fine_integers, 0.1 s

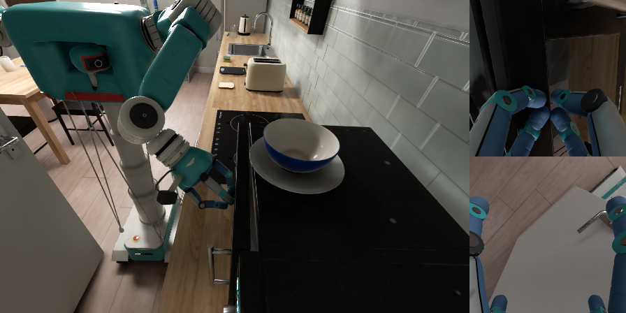R 325 -603 1379, 0 0 -100, 0 100 0, 126, tips 0 -73 123, 72 0 123, 0 72 123, -72 0 123. L 595 512 1173, 18 71 -69, 63 -62 -47, 7, tips 0 13 123, 11 0 122, 0 -7 121, -13 0 123. Camera 871 514 1510, -77 2 -64, -1 100 4
32547,-60292,137928,-15,-31415,-32,12610,0,-7254,12322,7236,0,12329,0,7236,12329,-7236,0,12329,59531,51165,117258,-22816,-7225,-5427,682,0,1318,12326,1140,0,12201,0,-704,12066,-1298,0,12288

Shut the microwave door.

32583,-60016,138048,-15,-31417,1,12610,0,-7253,12323,7235,0,12329,0,7235,12329,-7235,0,12329,59517,52920,117127,-22802,-7252,-5426,1483,0,1345,12275,1336,0,12273,0,-1604,12366,-1329,0,12302
